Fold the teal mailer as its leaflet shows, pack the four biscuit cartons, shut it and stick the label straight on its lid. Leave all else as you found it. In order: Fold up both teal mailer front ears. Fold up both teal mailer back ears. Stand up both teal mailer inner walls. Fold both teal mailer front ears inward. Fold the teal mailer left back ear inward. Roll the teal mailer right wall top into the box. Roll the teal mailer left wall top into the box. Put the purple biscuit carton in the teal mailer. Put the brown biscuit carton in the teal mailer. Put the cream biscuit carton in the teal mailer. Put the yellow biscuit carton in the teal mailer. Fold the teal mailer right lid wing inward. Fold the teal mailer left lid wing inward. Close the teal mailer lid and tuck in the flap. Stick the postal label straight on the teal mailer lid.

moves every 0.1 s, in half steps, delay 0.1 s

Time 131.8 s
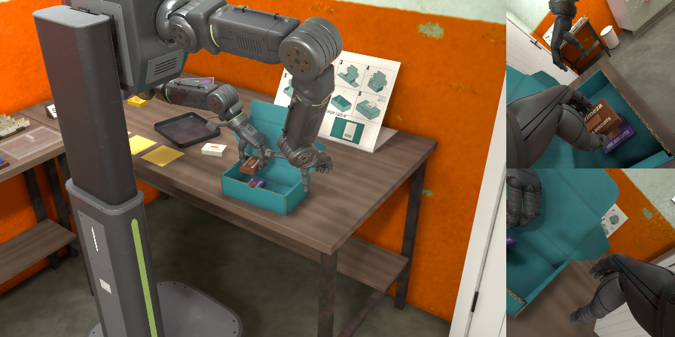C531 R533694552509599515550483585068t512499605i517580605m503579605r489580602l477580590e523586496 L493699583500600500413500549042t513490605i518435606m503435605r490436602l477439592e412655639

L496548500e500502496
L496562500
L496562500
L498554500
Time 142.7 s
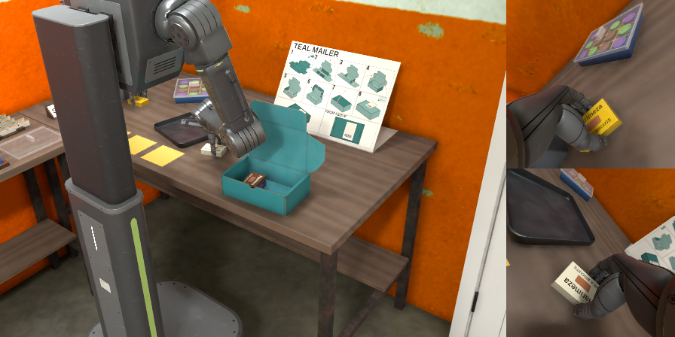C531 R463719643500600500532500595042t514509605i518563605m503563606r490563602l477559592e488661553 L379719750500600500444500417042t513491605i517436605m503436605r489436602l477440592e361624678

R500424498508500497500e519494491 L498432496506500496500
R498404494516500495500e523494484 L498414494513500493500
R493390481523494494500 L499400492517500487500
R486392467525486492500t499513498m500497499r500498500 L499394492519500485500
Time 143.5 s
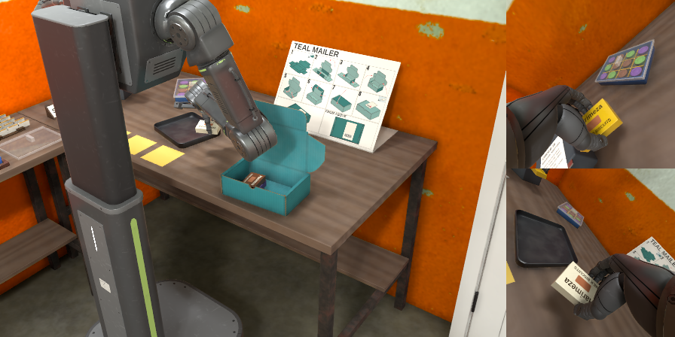C531 R460694636503598517517483597042t513509604i518563605m503563605r490563602l477559592e498657541 L378695750508599513445516418042t513491605i517436605m503436605r489436602l477440592e340605675

R464494415504454500500e554464446
R464496411502452500500
R471498404498454500500
R485498395496458500500
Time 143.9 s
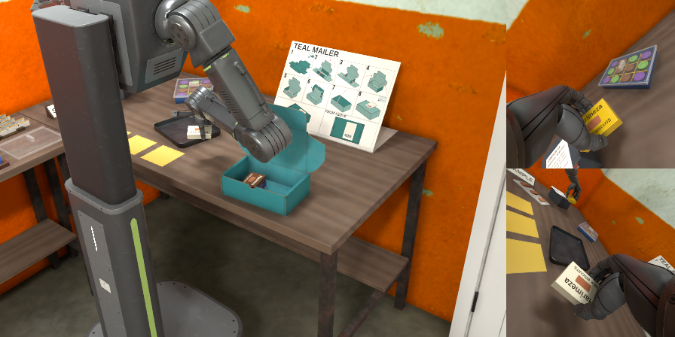C531 R454692622499598520492480598042t513509604i518563605m503563605r490563602l477559592e506651531 L379693750510599514445517418042t513491605i517436605m503436605r489436602l477440592e339605674

R518500391488476499500
R550502395482494499500
R575502405476512498500
R586504418474520496500
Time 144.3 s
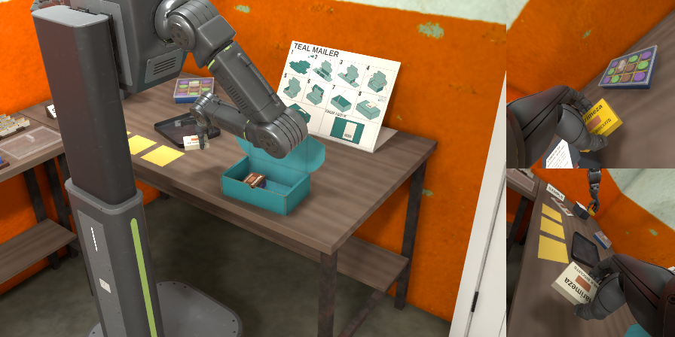C531 R457692605497599513479486597042t513509604i518563605m503563605r490563602l477559592e514641520 L379693750510599514445517418042t513491605i517436605m503436605r489436602l477440592e339605674

R579504433478522496500
R562502450482518497500
R538500471
Lt499486498r501501500
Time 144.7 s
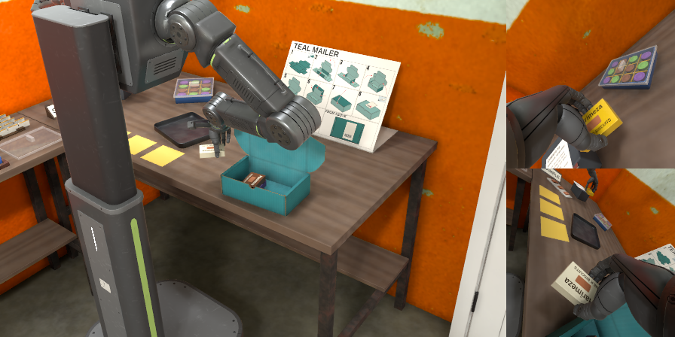C531 R469693595500600502490498599042t513509604i518563605m503563605r490563602l477559592e518632513 L379693750510599514445517418042t513491605i517436605m503436605r489436602l477440592e339605674

R506500494498502500500
hold
hold
hold
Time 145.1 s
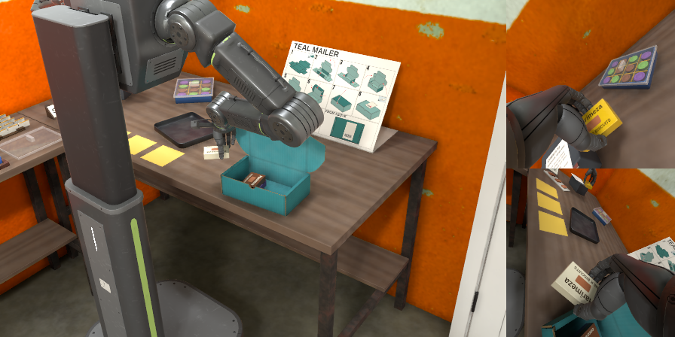C531 R470693594500600500491500600042t513509604i518563605m503563605r490563602l477559592e519632513 L379693750510599514445517418042t512490604i518436605m503436605r490436602l477440592e339605674

B499497501
B497489502
L500496496 B493478505
B490466507
B486455509
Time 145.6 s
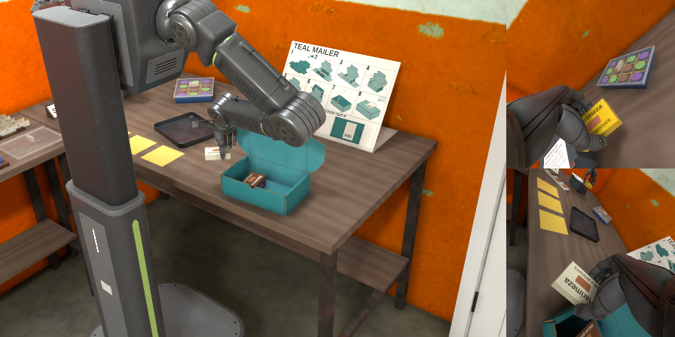C531 R473693590500600499490501600042t513509604i518563605m503563605r490563602l477559592e524631507 L380694746510599514446517418042t512490604i518436605m503436605r490436602l477440592e342605666

B484446511
Lt501487499r500502500 B482440513
B482436514
B481434514
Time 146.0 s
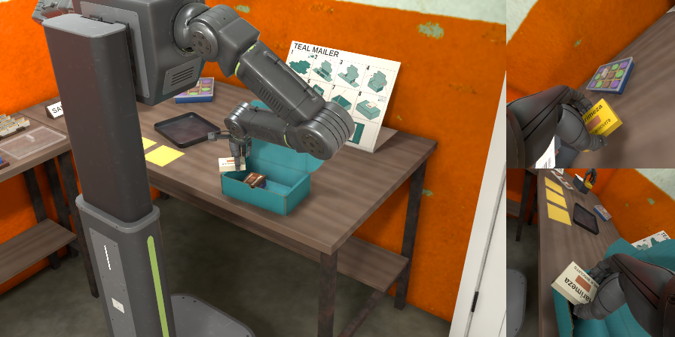C531 R485693571500600500487500599042t513509604i518563605m503563605r490563602l477559592e540631490 L387693724509598515448517416042t513490604i518436605m503436605r490436602l477440592e352605643

B481435513
B481439512
B483444512
B486451511
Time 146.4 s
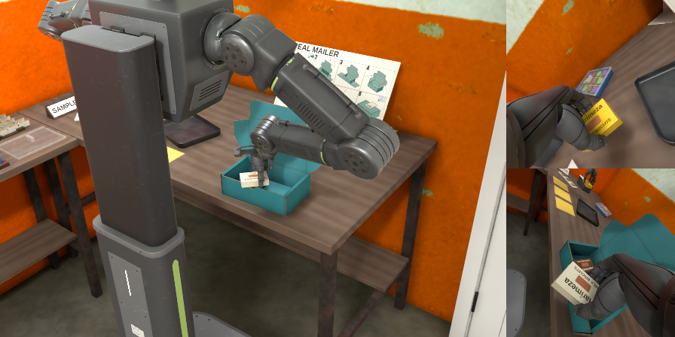C531 R501693551500600500484500599042t513509604i518563605m503563605r490563602l477559592e557632473 L397693700508598515452517414042t513490605i518436605m503436605r490436602l477440592e365605618

B489461508
B492472505
B495484503
hold
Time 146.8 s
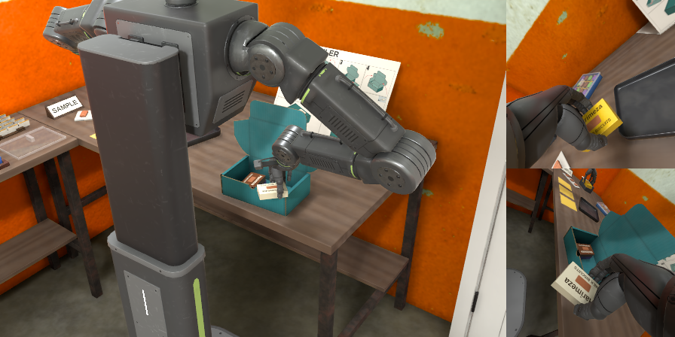C531 R510693539500600500481500598042t513509604i518563605m503563605r490563602l477559592e566632464 L403692686508598515453517413042t513490605i518436605m503436605r490436602l477440592e371605607

hold
hold
hold
hold
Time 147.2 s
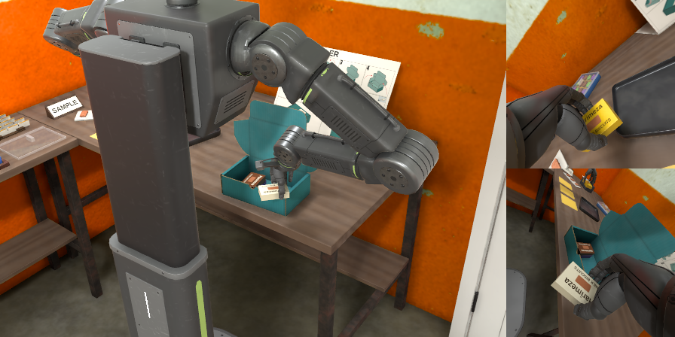C531 R509693540500600500481500598042t513509604i518563605m503563605r490563602l477559592e566632464 L402694687508599515454517413042t513490605i518436605m503436605r490436602l477440592e371605607

hold
hold
hold
hold
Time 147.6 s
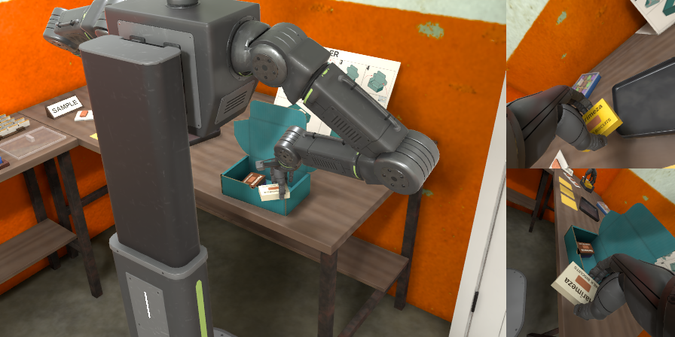C531 R510693540500600500481500598042t513509604i518563605m503563605r490563602l477559592e566632464 L403693686508599515454517413042t513490605i518436605m503436605r490436602l477440592e371605607

R499500512500492500500 L512498473500508500500
R500500526500484500500 L526498444502516498500
R501502542500472500500 L540498415502526498500
R500502552500466500500 L549498399504532498500
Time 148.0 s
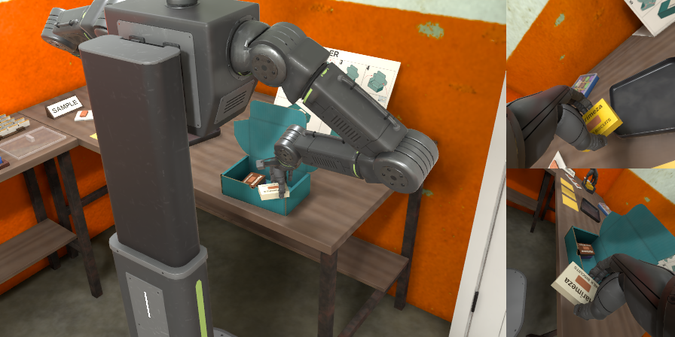C531 R509693542500600500476500597042t513509604i518563605m503563605r490563602l477559592e567632468 L405693681509598515450518416042t513490605i518436605m503436605r490436602l477440592e368605603

R500502560500462500500 L554498390504536498500
R499500566500460500500 L556498384504536498500
R499500568500458500500 L559496380502538496500
R499500570502456500500 L559496374502540496500
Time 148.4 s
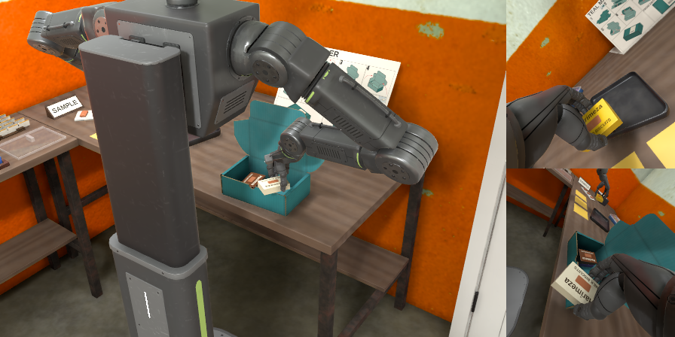C531 R509694552500600499456501590042t513509604i518563605m503563605r490563602l477559592e570633480 L414693664513598515434520427042t513490605i518436605m503436605r490436602l477440592e361605595

R499500572502456502500 L561496370502540496500
R501502574502456502500 L561498368502540494500
R501502572500456502500 L562498366502540494500
R499506568500460500500 L563498368502542494500
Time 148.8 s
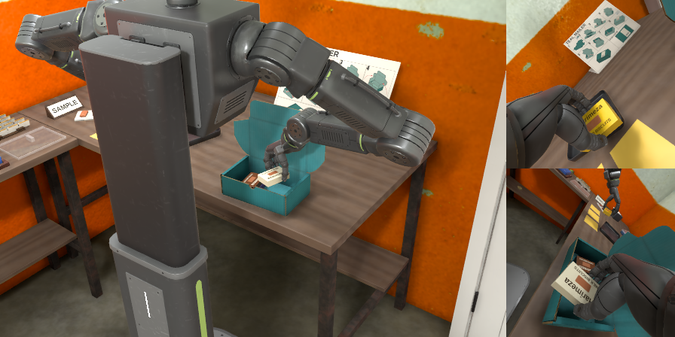C531 R509694564500600500435500576042t513509604i518563605m503563605r490563602l477559592e573631495 L424693643518598513420522444042t513490605i518436605m503436605r490436602l477440592e357605588

R498514554500468500500 L563498368500542496500
R500526534500478500500 L563498370500542496500
R501526516t501513499m501496498r500497499 L555498382500536496500
R502518504 L545498403500530496500
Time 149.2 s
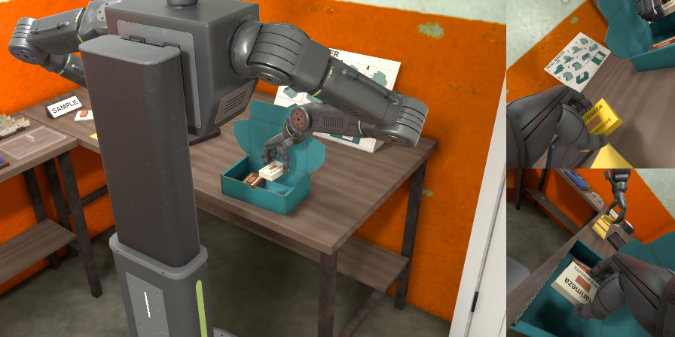C531 R509697573500600499422500563042t513509604i518563605m503563605r490563602l477559592e572630505 L434693623522597510410524464042t513490605i518436605m503436605r490436602l477440592e355606585

L531498434500520496500
R500502498 L517500463
hold
hold
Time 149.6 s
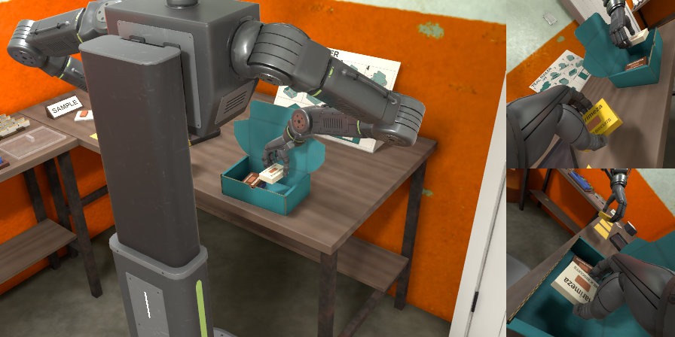C531 R509699574500600499422500562042t514509604i518563605m504563604r490562602l477559592e572631506 L439693612525597508407526474042t513490605i518436605m503436605r490436602l477440592e355607584

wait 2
Rt499513499m500497500
hold
L500500498
hold
Lt499487498m501503500r499502500
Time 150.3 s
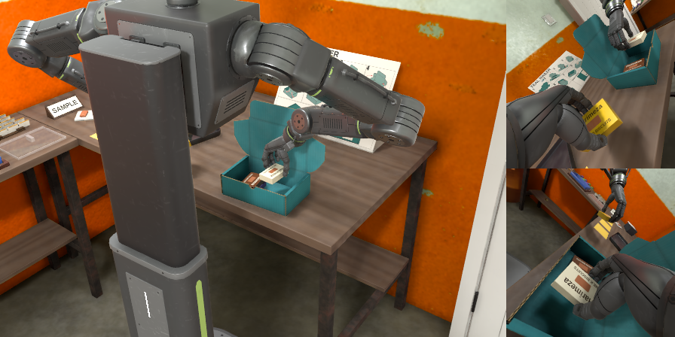C531 R509699574500600500422500562042t514509604i518563605m504563605r489562602l477559592e572631506 L439693612525597507407526474042t513490605i518436605m503436605r490436602l477440592e355607584

hold
hold
hold
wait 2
R500502498
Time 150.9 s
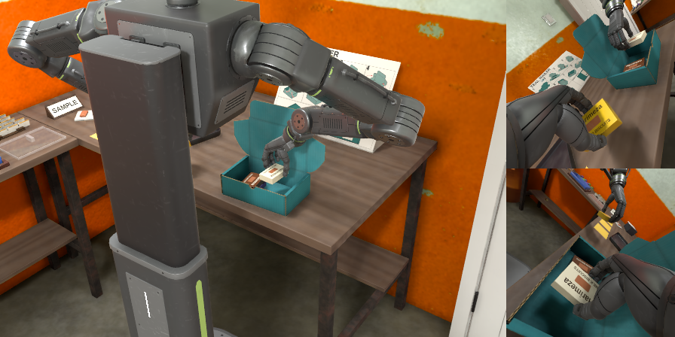C531 R509699574500600500422500562042t514509604i518563605m504563605r489562602l477559592e572631506 L439693612525597507407526474042t512490604i518436605m504436606r489436602l477440592e355607584

R500518498
R500540500
R500564500502498500500t498513499
R500578502
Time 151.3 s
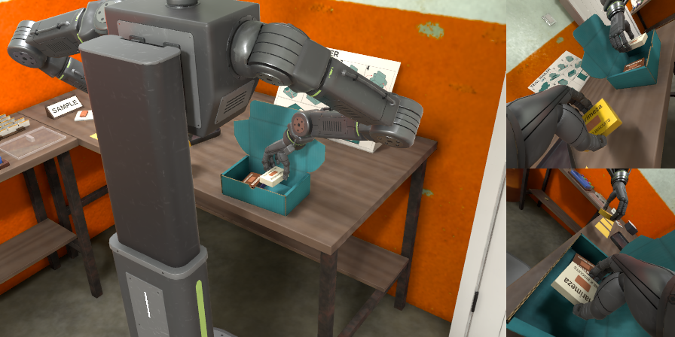C531 R509704574500600500422500562042t513509604i518563605m504563605r489562602l477559592e570633506 L439693612525597507407526474042t512490604i518436605m504436606r489436602l477440592e355607584

R502574500
R500560500
R502544498
R500532498t500510499i500495499m500497499r500498500
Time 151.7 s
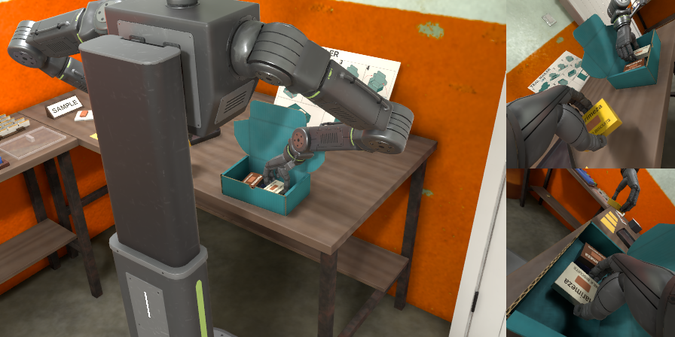C531 R509715574500600500421500562042t513508604i518563605m504563605r489563602l477559592e566637508 L439693612525597507407526474042t512490604i518436605m504436606r489436602l477440592e355607584

R500522498t500503500i500498500m500499500r500499500 Lt501487499m500504499r501503499
R500510498t500499500i500501500m500501500r500501500l500501500
Rt500499500i500502500m500502500l500502500
Rt500499500i500502500m500502500r500502500l500503500
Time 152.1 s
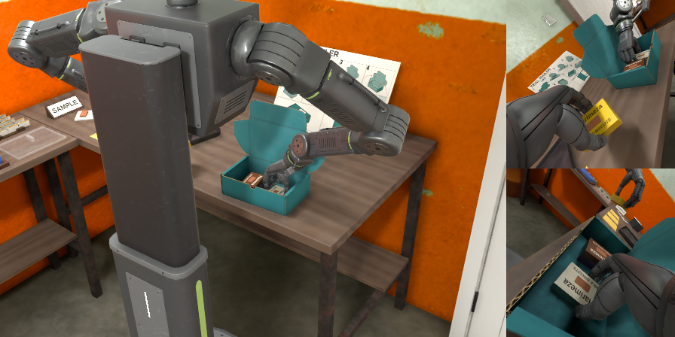C531 R509718574500600500421500562046t513506604i518565605m504564605r489564602l477560592e565638509 L439693612525597507407526474042t513490604i518436605m504436605r490436602l477440592e355607584

Rt500498500i500502500m500503500r500503500l500503500
Rt500495500i500507500m500507500r500507500l500507500
Rt500492500i500512500m500512500r500513500l500515499
Rt500496500l500515498
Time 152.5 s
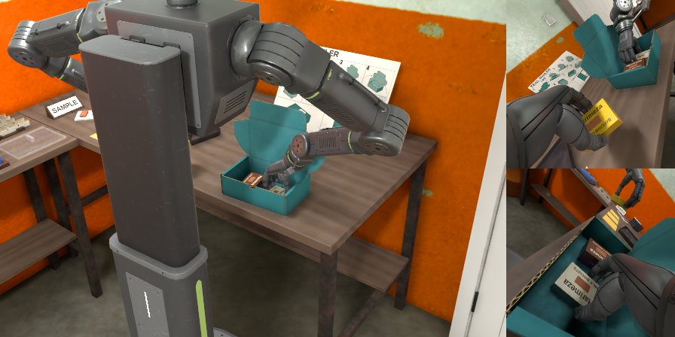C531 R509718574500600500421500562058t513501605i518572606m504572605r489572602l477570592e566638509 L439693612525597507407526474042t513490604i518436605m504436605r490437602l477440592e355607584

Rt500499500
Rm499502500l500503499
Rt500501500l500501500
hold
hold
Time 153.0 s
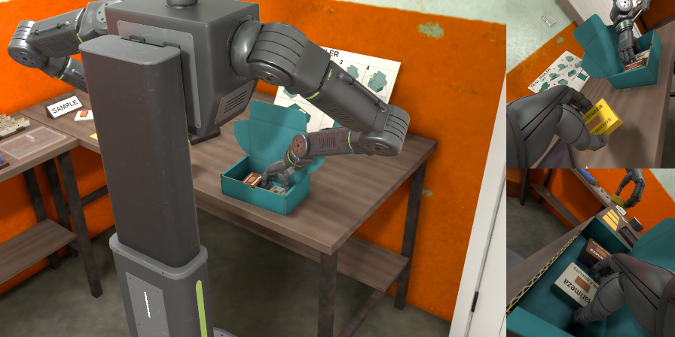C531 R509718574500600500421500562065t513500605i518577605m503578605r489578602l476579590e566638509 L439693612525597507407526474042t513490604i518436605m504436605r490437602l477440592e355607584

R500480498
R500458498
R500428498
R500410496 L504498496500502500500
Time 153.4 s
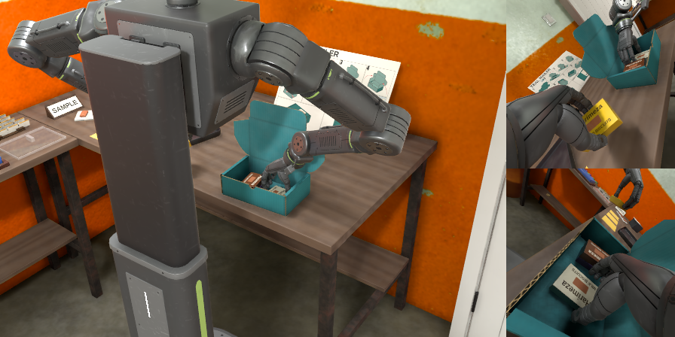C531 R509714575500600500421500562064t513501604i518577605m503578605r489578602l477579590e567636507 L439693612525597507407526474042t513490604i518436605m504436605r490437602l477440592e355607584

R507398492500502500500 L523498486500508502500
R515400485498506500500i500501500r500501500l500501500 L546498473498514504500
R530424474498514500500 L563498464500520506500
R541454463500520500500 L569498461499522508500
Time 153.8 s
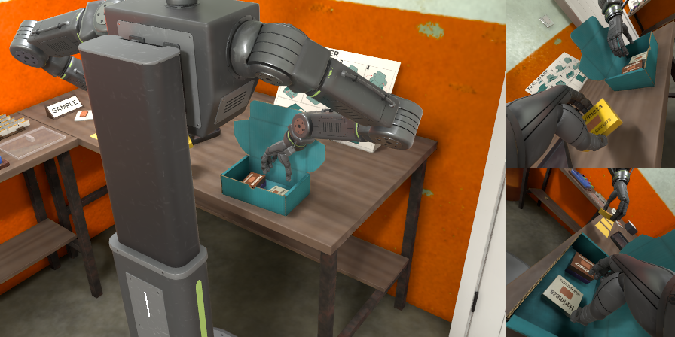C531 R510699573500600500423500563065t513501604i518578605m503578605r489578602l477579590e573630503 L443694610524597505406525478042t513490604i518436605m504436605r490437602l477440592e358608590

R551476454500524500500t500499500i500501500m500501500 L571498459499524508500e546512561
R562488442500530500500 L582498452499526510500e552528556
R577492433500538500500t500499500m500501500r500501500l500502499 L596498443499532512500e562544555
R584494424500542500500m500501500 L609500434499536512500
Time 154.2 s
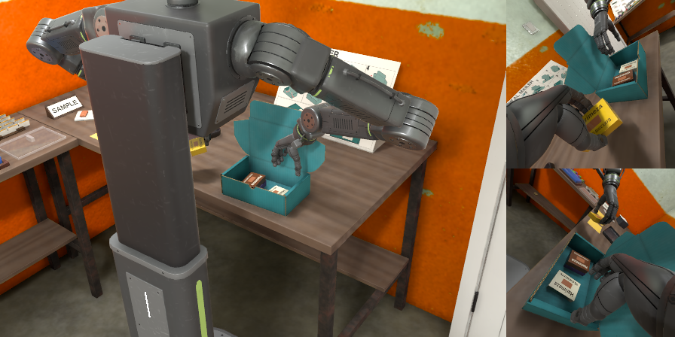C531 R519694566500600500432500574066t513500604i518579605m503579605r489579602l477579590e576625490 L456694603520598503403520491042t513490604i518436605m504436605r490437602l477440592e366612599

R588494424500542500500t500499500i500501500r500501500 L615500430499540514500
R575496433500536500500 L619500430499540512500
R558496450500528500500 L619498432501540512500
R534498468500518500500 L619498432501540512500
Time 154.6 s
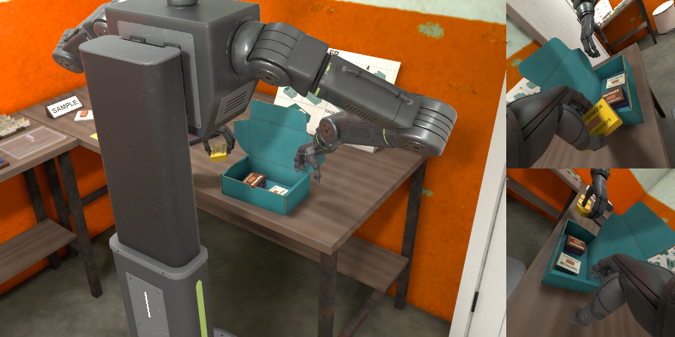C531 R532693554500600500451500587068t513499604i518580605m503579605r489580602l477579590e577618474 L475694592513599499402513512042t513490604i518436605m504436605r490437602l477440592e382624607

L619498432503538512500
L617500432503538512500
L617500432503538510500
L609506436503536510500
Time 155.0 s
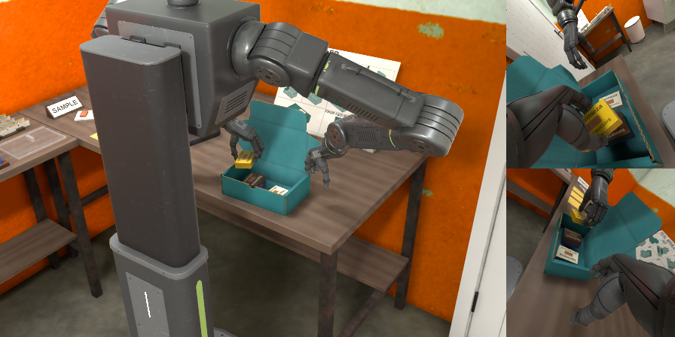C531 R536693552500600500456500590068t513499604i518580605m503579605r489580602l477579590e577617472 L494695581505600498406505533042t513490604i518436605m504436605r490437602l477440592e405633612

L598514443505532508500
L569542459504522506500
L540570475
L515582489
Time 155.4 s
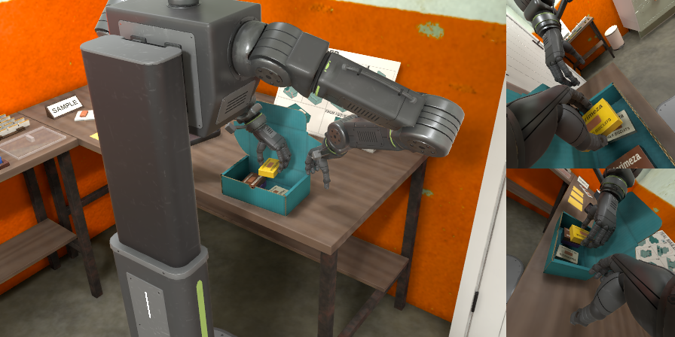C531 R536693552500600500456500590068t513499604i518580605m503579605r489580602l477579590e577617472 L509699573500600500413500549042t513490604i518436605m504436605r490436602l477440592e423638610

L502576496500502498500
L496560500
L498546500t499489499i500506499r500501500
L496528500t500495500i500502500m500501500
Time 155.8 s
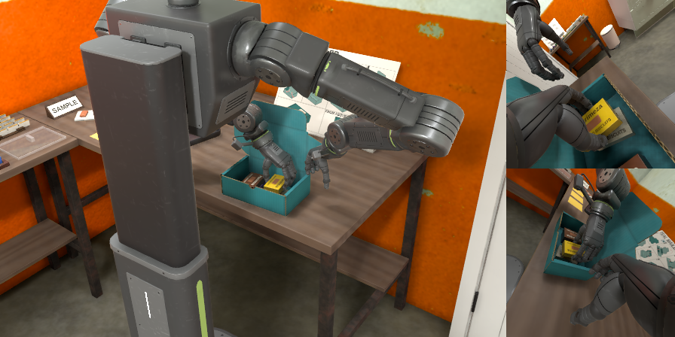C531 R536693552500600500456500590068t513499604i518580605m503579605r489580602l477579590e577617472 L510711572500600500413500550042t513490604i518436605m504436605r490436602l477440592e425642607

L498514500t500501500i500499500m500499500r500499500
Lt500501500r500499500l500499500
L498500500t500501500i500498500m500498500r500498500l500497500
Lt500502500i500498500m500497500r500497500l500496500
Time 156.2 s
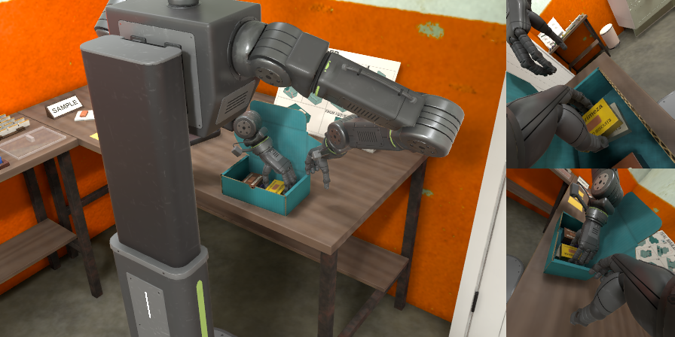C531 R536693552500600500456500590068t513499604i518580605m503579605r489580602l477579590e577617472 L510714572500600500413500550046t513493605i518434605m504434605r490435602l477439592e425642606

Lt500504500i500495500m500495500r500495500l500494500
Lt500508500i500489500m500489500r500489500l500488500
Lt500506500r500490500l500488499
Lt499502500r500493500
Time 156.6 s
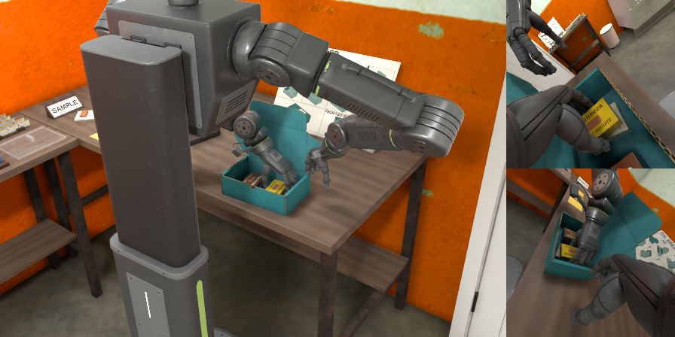C531 R536693552500600500456500590068t513499604i518580605m503579605r489580602l477579590e577617472 L510714572500600500413500550062t513499605i518424606m504424606r490425602l477425592e425642606

Ll500495498
hold
hold
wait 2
R496498500 L496500500
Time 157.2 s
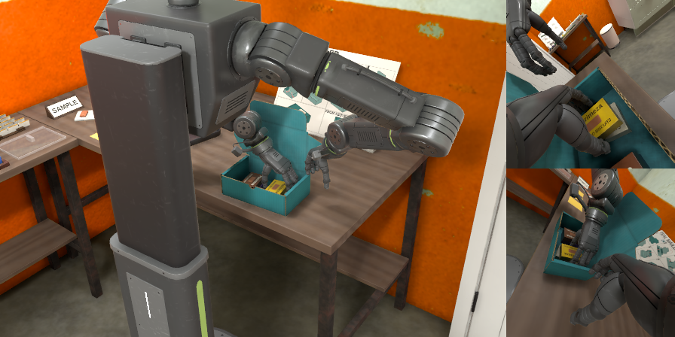C531 R536693552500600500456500590068t513499604i518580605m503579605r489580602l477579590e577617472 L510714572500600500413500550064t512499605i518423605m504423605r489422602l477423591e425642606

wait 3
R502498500502506506500 L498498500
R506496502503512514500t500501500l500501500
R512494503504522522500i500499500
R518492501506526528500i499500500r500499500 L498496500
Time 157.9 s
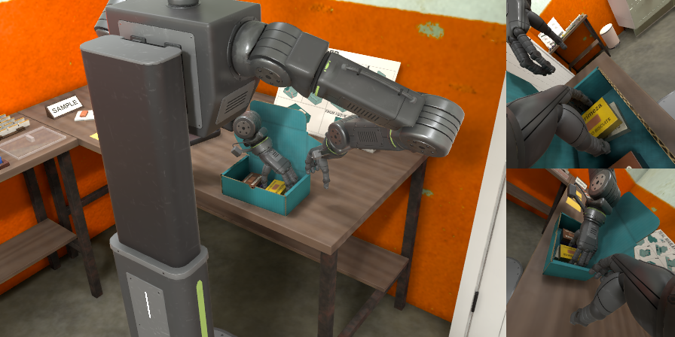C531 R536693552496600501459497591068t513499604i518580605m503579605r489580602l477579590e577616471 L510714572500600500413500550064t512499605i518423605m504423605r489422602l477423591e425642606

R520492501508530535500t500505500i500497500m500498500 L498478500
R520492499507530537500t500501500i500498500m500499500 L498454500
R520492501507530539500t500505500i500498500m500498500r500499500 L498426500500498500500e492474526
R520494501507528539500t500499500r500499500l500499500 L496410500500496500500t500498500i500501500m499501500r500501500l500499500
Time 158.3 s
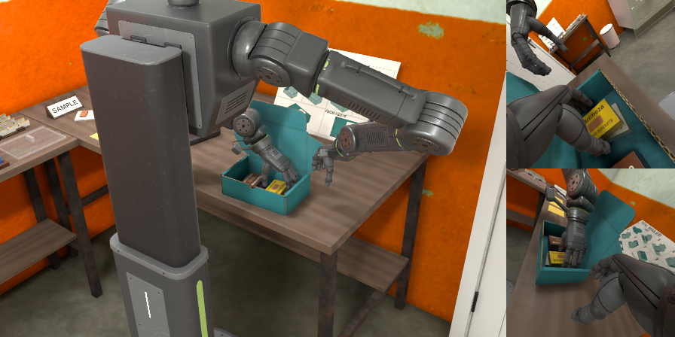C531 R539692553477597507476488596063t513502604i517577605m503578605r489579602l477580590e578613468 L510710572500600500413500550064t512499605i518423605m504423605r489422602l477423591e424640608

R520496501505526536500e499494492 L494418498496490500500t500494500i500503500
R522498502504524532500e484518475 L490436497490482501500t500499500i500501500
R518498499504522534500t500499500r500499500e471536460 L486458495486472501500t500494500i500503500m500503500r500502500l500502501
R516498497505522536500 L482474493482464501500t500499500i500501500m500501500
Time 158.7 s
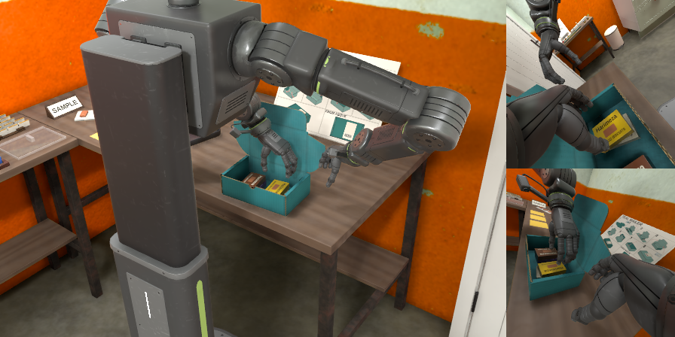C531 R542691553459590514493482598063t513501605i517577605m503577605r489578602l477579590e576614465 L509697572500600497410501544059t513496605i518424605m503424605r490423602l477422591e421638611

R516498497505522540500t500503500i500499500m500499500r500499500l500499501 L480484493478460498500t500490500i500505500m500502500r500503500l500503501
R518498499505522542500t500508500i500496500m500498500 L478492492476458498500t500501500i500501500m500502500r500501500l500501500
R518500499505522544500t500502500i500499500m500499500r500499500 L478496494476456498500t500499500i500501500m500501500r500504500l500503500
R518502499505522544500t500498500e461550479 L478500494476456498500t500492499i500505500m500504500r500503500
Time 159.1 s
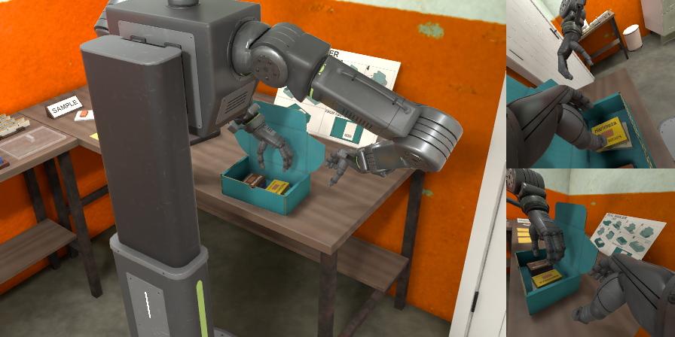C531 R545691553442579522509480598057t513506605i517575605m503576605r489577602l477578591e571621460 L507694570502599485403506523052t513491605i518428605m503426605r490426602l477425592e413641607

R516502497505520546500t500497500i500501500r500499500e457552481 L478500494476456498500t500499500i500503500m500504500r500504500l499503500
R516504497503518546500r500499500e457554487 L478500492476458496500t500494500i500504500
R514504497503516546500t500503500i500499500m500499500r500499500l500499500e458552493 L478498492476458496500t500502500l500502500
R514506497501514546500t500508500i500497500m500498500r500499500e460552501 L478500492476458496500t500498500r500503500l500502500
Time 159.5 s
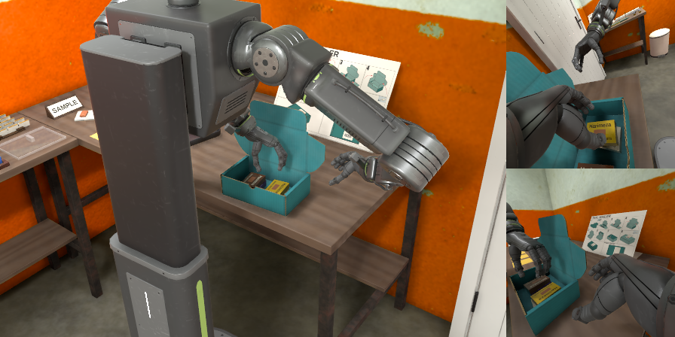C531 R547691553427561530525483595060t513503605i517575605m503576605r489576602l477577591e564629457 L504694569508596473400508497043t513487605i518432605m503430605r490430602l477429592e404644601

R512508499501512546500t500501500i500499500m500499500r500499500l500499500e460552505 L476500492476458496500t501491498i500505499m500504499r500504500l500503500
R512508501501512546500t500498500m500499500r500499500e461552511 L476500492474458494500t500500499i500502500m500504500
R512510507501510546500r500499500e462552521 L476500492474458494500t500494499i500505500m500503500r500503500l500503500
R511508515499506548500e467552536 L476500492474458492500t499503501i500501500
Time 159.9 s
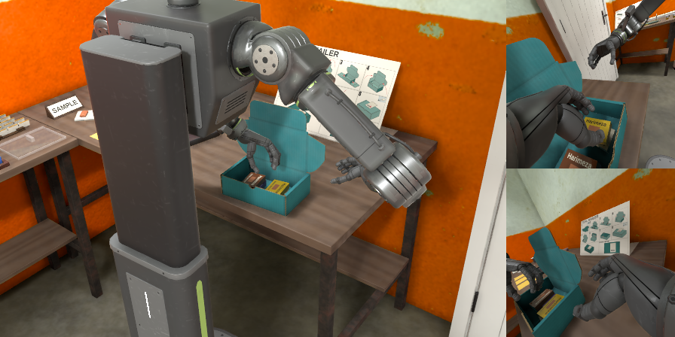C531 R549691553416539536536490593056t512506605i517574605m503574605r489575602l477576591e558637459 L501694568518591463404508472036t513483604i518435605m503433605r490434602l477432592e396647593

R515508537499500542500e474556560 L476500492474458492500t500501501r500504500l500504500
R519506572498490532500e485556595 L476502492474458492500t500494499i500504499m500503499r500503500
R525504602499484520500e503548629 L477500490475460490500t500499500i500501500m500502500
R527500624499478508500 L477502490475460490500t500499500i500502500m500505500r500502500l500502500
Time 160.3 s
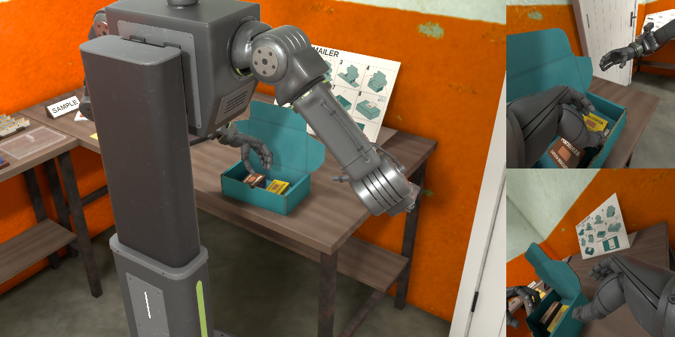C531 R552692560408519535536499593057t512505605i517574605m503574605r489575602l477576591e555647472 L498694566532584456414506450031t513480604i518439605m503435605r490437602l477436592e388650583

R513498623500478502500 L477506490475460490500t500500501i500503501r500504500l500504500
R486496609500480498500 L479512490477462490500m500505500
R460498583498484498500 L481522491481470491500t500497500i500504500m500505500r500504500l500504500
R446498558498488498500 L486534493486480493500t501492499i500504499m500502500l500502500
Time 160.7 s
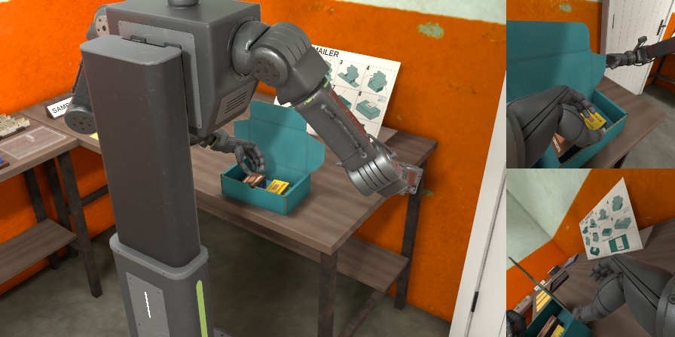C531 R553692579404517524524500597057t512505605i517574605m503574605r489575602l477576591e556649494 L495695565546575453427501431027t513480605i518441606m503441605r490441602l477440592e382651570

R451498537500492498500 L492538495t500499500i500501500m500501500
L496528498t500495499i500503500m500501500
R487498507500498500500 Lt499502500i500499500
hold
